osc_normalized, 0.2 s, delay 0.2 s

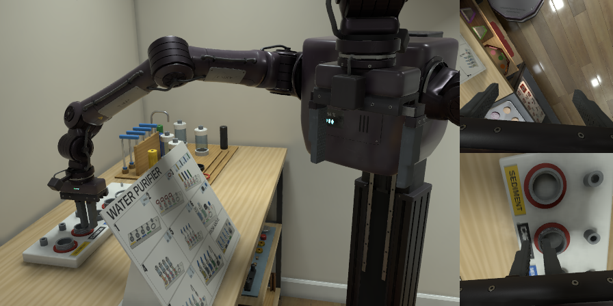R 508 -516 840, -2 3 -100, 50 -86 -4, 17. L 462 221 1178, 0 0 -100, 0 100 0, 110. Base. Camera 917 482 1363, -64 -70 -32, -73 68 -2

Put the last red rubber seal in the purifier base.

[-0.014, -0.006, 0.059, 0.000, 0.000, 0.000, 0.71, 0.000, 0.000, 0.000, 0.000, 0.000, 0.000, -1.00, 0.000, 0.000, 0.000]
